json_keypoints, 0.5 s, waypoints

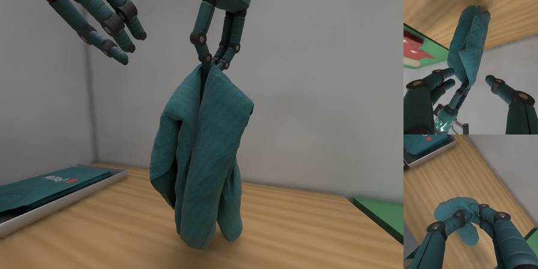R 489 -32 413, 46 18 -87, 58 -80 14, 0, tips 0 -7 145, 12 5 147, -12 5 146. L 414 99 411, 46 -66 -59, 82 57 1, 56, tips 0 36 145, 12 -37 146, -12 -37 146. Base. Head -2 6. Camera 200 -3 308, 99 -4 -10, -4 -100 0
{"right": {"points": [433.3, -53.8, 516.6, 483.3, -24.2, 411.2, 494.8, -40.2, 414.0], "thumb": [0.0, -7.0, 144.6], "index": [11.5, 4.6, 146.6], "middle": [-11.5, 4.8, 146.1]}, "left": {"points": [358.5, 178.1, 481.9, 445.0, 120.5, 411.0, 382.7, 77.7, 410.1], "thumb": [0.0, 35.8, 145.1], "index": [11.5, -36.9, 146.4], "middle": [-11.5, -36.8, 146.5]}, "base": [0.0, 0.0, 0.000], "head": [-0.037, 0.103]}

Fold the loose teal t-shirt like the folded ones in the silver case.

{"right": {"points": [433.2, -53.9, 517.0, 483.2, -24.2, 411.6, 494.8, -40.3, 414.5], "thumb": [0.0, 21.0, 126.5], "index": [11.5, -19.1, 132.6], "middle": [-11.5, -18.5, 132.7]}, "left": {"points": [354.4, 130.5, 454.9, 452.3, 93.1, 383.1, 393.8, 33.8, 382.5], "thumb": [0.0, 41.6, 145.2], "index": [11.5, -39.9, 146.5], "middle": [-11.5, -39.5, 146.4]}, "base": [0.1, 0.1, 0.000]}
